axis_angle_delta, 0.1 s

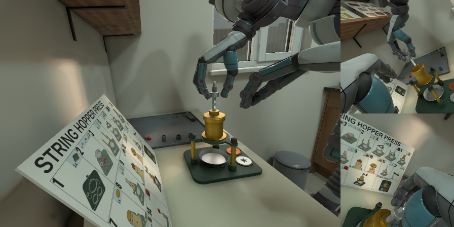R 592 -26 256, 0 -2 -100, 98 -22 1, 29, tips 21 33 153, 35 82 154, 8 83 154. L 535 192 235, 26 -36 -89, -51 73 -45, 119, tips 21 14 152, 30 -130 154, 6 -130 154. Base. Camera 742 435 344, -1 -95 -30, -100 4 -7

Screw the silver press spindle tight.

right position: 0.0 -0.1 0.0; rotation: 0.03 0.01 1.00 21.5; gripper: 2.8; thumb: 0.0 -0.1 0.0; index: -0.1 0.1 0.1; middle: 0.0 -0.1 0.1
left position: 0.0 0.0 0.0; rotation: 0.80 0.58 0.11 0.1; thumb: 0.0 0.0 0.0; index: 0.0 0.0 0.0; middle: 0.0 0.0 0.0
base: 0.0 0.0 0.0
